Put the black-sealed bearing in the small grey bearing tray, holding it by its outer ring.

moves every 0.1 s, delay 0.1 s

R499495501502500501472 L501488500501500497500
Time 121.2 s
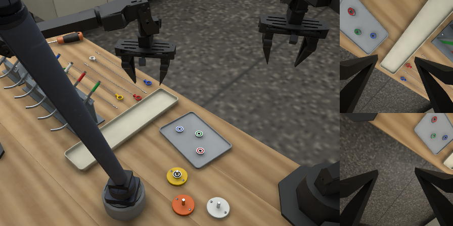C544 R573617416501600498401501514065 L487635421498600499401498515066

R493495495501500501500 L492485501
R482495486499499501500 L478481503
R466498475498498501500 L471476504
R451503466497496501500 L474472506
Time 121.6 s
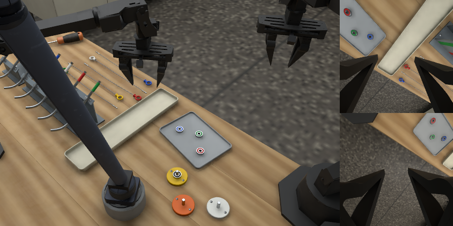C544 R570617413501600496401501514038 L483635421497600499401497515066

R442509461496496501500 L479475507
R439514459495496501500 L481478505
R439517459494497500500 L485479504
R440519460494497500500 L489480503
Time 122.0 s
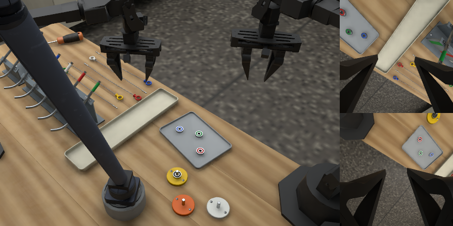C544 R549622400501599490401502511038 L476633422497600499401497515066

R439519461494497501500
R437517463496496502500
R437519463496497503500
R437522463496497503500
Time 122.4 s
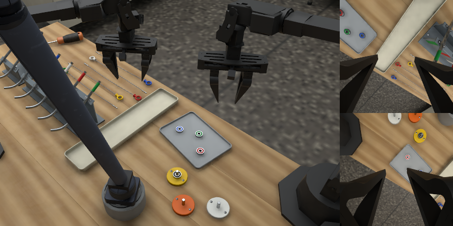C544 R533629389502599484400503508038 L475632422497600499401497515066

R439527463496497503500
R442532465495497503500
R452534470495497502500
R465534477496498501500
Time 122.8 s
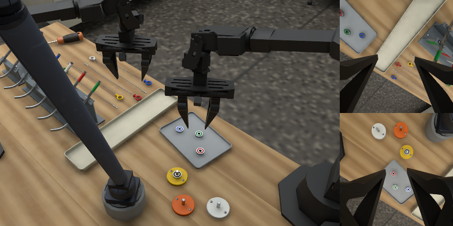C544 R516640378502598478400503504038 L475632422497600499401497515066

R475532482497498501500
R481531485497499501500
R486532487496499500500
R490533490495498500500
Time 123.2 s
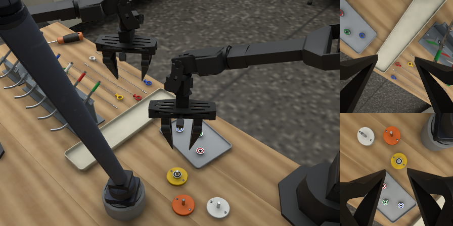C544 R509652373503597474400504502038 L475632422497600499401497515066

R493529494495498501500
R495522497495498501500
R497513499
R498506501
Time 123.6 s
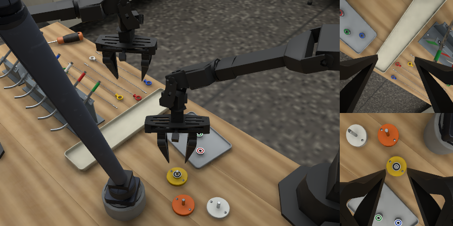C544 R508659371504595470400504500038 L475632422497600499401497515066

R499502502
hold
hold
hold
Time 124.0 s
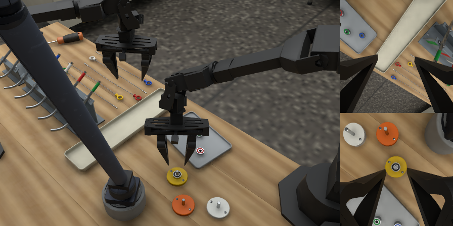C544 R508660371504595469400504500038 L475632422497600499401497515066

R500510499499500502500
R501521496498500502500
R501525497498501502500
R501520499498501502500
R500512501
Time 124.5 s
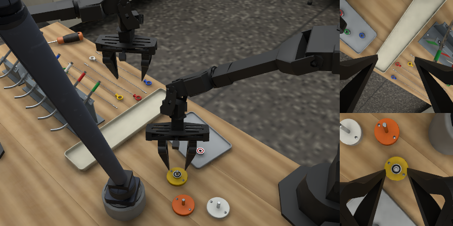C544 R509666370503595468400503500038 L475632422497600499401497515066

R499507502
hold
hold
hold
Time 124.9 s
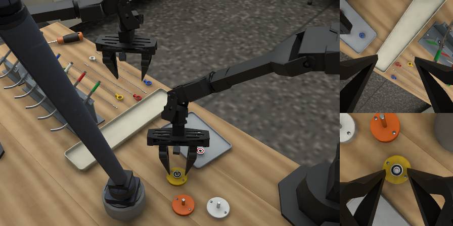C544 R509669370502594467400502500038 L475632422497600499401497515066

hold
R499498501500500501462
hold
hold
hold
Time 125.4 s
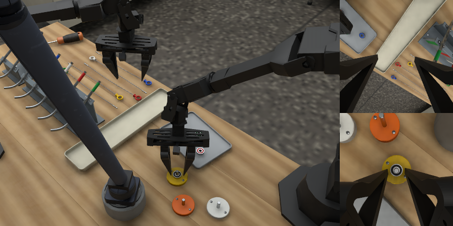C544 R509669370502594467400502500022 L475632422497600499401497515066

R500498501500500501500
hold
R497492503500500502500
R493481505501501504500
R491470506502501505500
R491460506
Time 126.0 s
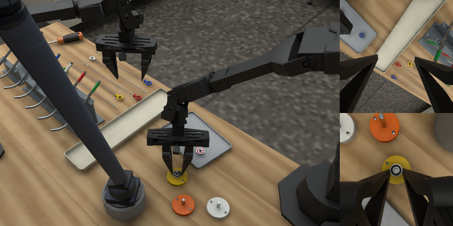C544 R509667370502594466400502500021 L475632422497600499401497515066

R498457509502500504500
R509461514501500503500
R522469522501500502500
R531476532
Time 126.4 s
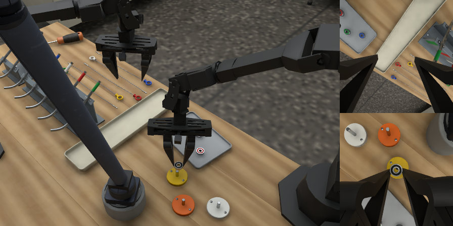C544 R511659372502594467400502500021 L475632422497600499401497515066

R538483537
R541489540
R542497541
R541508541500501501500
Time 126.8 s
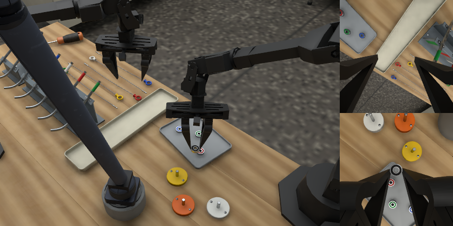C544 R525657385502594466400502499021 L475632422497600499401497515066

R536515536
R528519528
R518520518
R510516510500500500500
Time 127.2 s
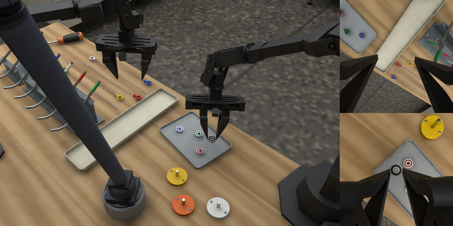C544 R534663394501594466400502500021 L475632422497600499401497515066

R504511505
hold
R501503502
hold
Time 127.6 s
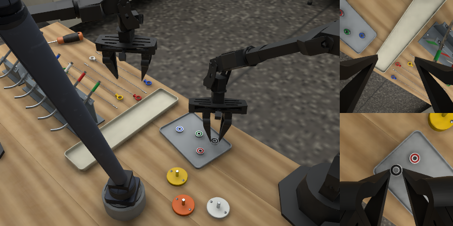C544 R534666394502594466400502500021 L475632422497600499401497515066

hold
hold
hold
R500504501
R500508501
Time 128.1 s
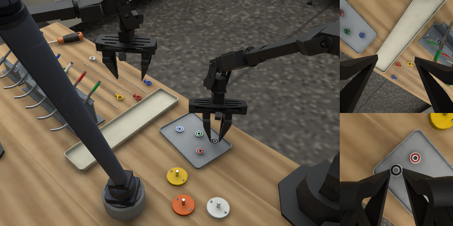C544 R535666394502594466400502500021 L475632422497600499401497515066

R500511501
R499509501
R499506501
R499504501
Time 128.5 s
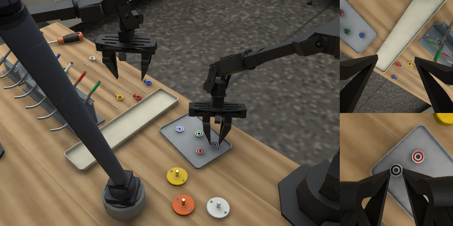C544 R535670394502594466400502500021 L475632422497600499401497515066

hold
hold
R496494505502501502515
R494488508503501503500
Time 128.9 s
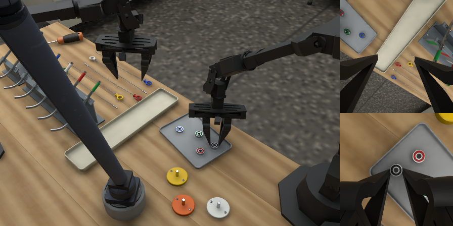C544 R535670394502594466400502500026 L475632422497600499401497515066

R493487509
R493486509
R494482508504501503500
R496475507
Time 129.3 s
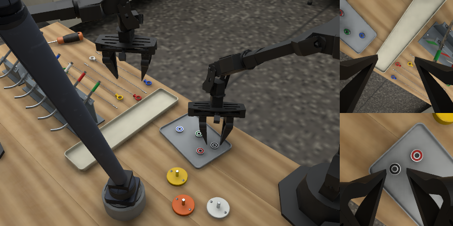C544 R534669395502594466400502500036 L475632422497600499401497515066

R497461506
R499447504
R503438501
R507436497
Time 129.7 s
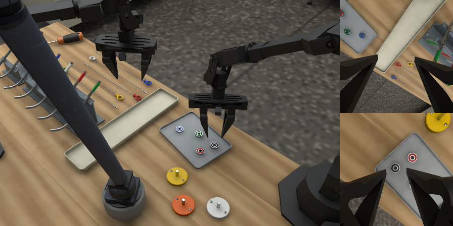C544 R535658395501594467400501500036 L475632422497600499401497515066

R511445494502501502500
R513459492501501501500
R510473494
hold
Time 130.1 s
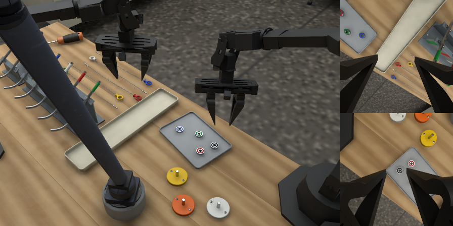C544 R538645392501594466400502500036 L475632422497600499401497515066

hold
hold
hold
hold
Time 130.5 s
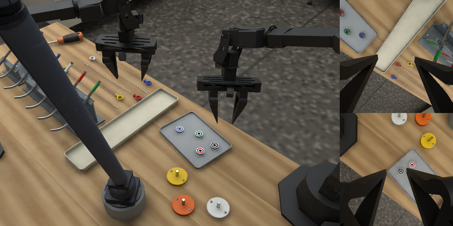C544 R539644392501594466400502500036 L475632422497600499401497515066

hold
hold
hold
hold
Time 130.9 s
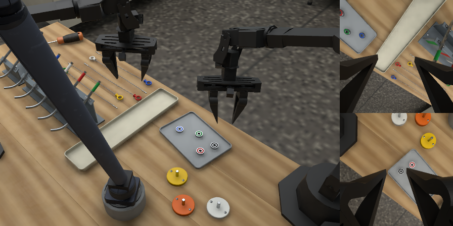C544 R539644392501594466400502500036 L475632422497600499401497515066

hold
hold
hold
hold
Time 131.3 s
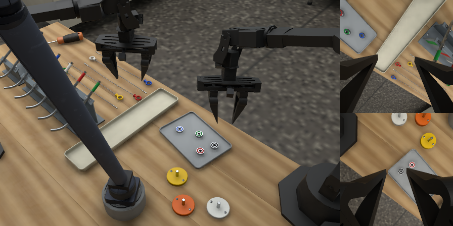C544 R539644392501594466400502500036 L475632422497600499401497515066

done
